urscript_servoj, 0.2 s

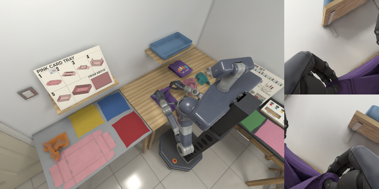R joints 19 -32 -26 119 38 -17 -47, 419 -63 141, 62 26 -74, 73 14 67, 0, tips 16 42 122, 21 57 125, 4 56 125, -12 52 121, -28 54 110. L joints -23 -28 8 120 26 -14 -16, 423 88 142, 60 -30 -74, -72 19 -67, 0, tips 17 -42 122, 21 -58 125, 5 -57 124, -12 -52 121, -28 -55 109. Torso joints 583. Base. Camera -94 700 1225, 45 -36 -81, -60 -80 2
servoj([0.3316, -0.5635, -0.4576, 2.0798, 0.6652, -0.2954, -0.8169]) # right
rq_move(255) # right
set_thumb([0.016, 0.042, 0.122]) # right
set_index([0.021, 0.057, 0.125]) # right
set_middle([0.004, 0.056, 0.125]) # right
set_ring([-0.012, 0.052, 0.121]) # right
set_little([-0.028, 0.054, 0.110]) # right
servoj([-0.4020, -0.4843, 0.1416, 2.0882, 0.4477, -0.2455, -0.2839]) # left
rq_move(255) # left
set_thumb([0.017, -0.042, 0.122]) # left
set_index([0.021, -0.058, 0.125]) # left
set_middle([0.005, -0.057, 0.124]) # left
set_ring([-0.012, -0.052, 0.121]) # left
set_little([-0.028, -0.055, 0.109]) # left
set_torso([0.583])
set_base([0.000, 0.000, 0.0000])

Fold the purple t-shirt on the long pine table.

servoj([0.1320, -0.6356, -0.3406, 2.0845, 0.7705, -0.1655, -0.8813]) # right
set_thumb([0.016, 0.050, 0.119]) # right
set_index([0.020, 0.051, 0.123]) # right
set_middle([0.004, 0.053, 0.124]) # right
set_ring([-0.012, 0.053, 0.122]) # right
servoj([-0.4202, -0.6061, 0.1099, 2.1023, 0.4556, -0.1232, -0.2930]) # left
rq_move(254) # left
set_thumb([0.017, -0.050, 0.119]) # left
set_index([0.021, -0.051, 0.123]) # left
set_middle([0.005, -0.055, 0.123]) # left
set_ring([-0.012, -0.053, 0.121]) # left
set_base([0.000, 0.000, -0.0003])
